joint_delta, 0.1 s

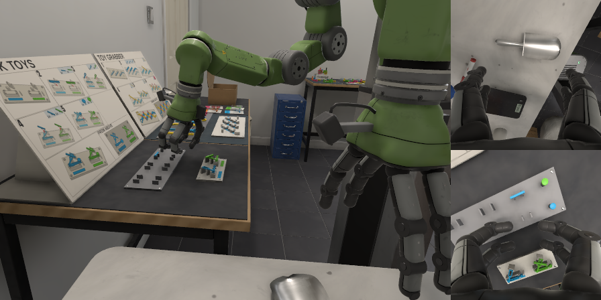R joints -24 -22 76 50 128 121 -72, 485 -64 843, 16 -13 -98, -60 -80 1, 36, tips 18 -26 131, 18 26 131, -18 31 135, -18 -26 131. L joints 49 -42 89 70 111 159 151, 290 443 917, 0 0 -100, 0 -100 0, 126, tips 18 74 147, 18 -74 147, -18 -74 147, -18 74 147. Torso joints 693. Base. Camera 514 687 1108, -19 -92 -34, -98 19 4

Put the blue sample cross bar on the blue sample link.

R556564477456555445363499t500500500i500500500m500495497r500500499 B500500500
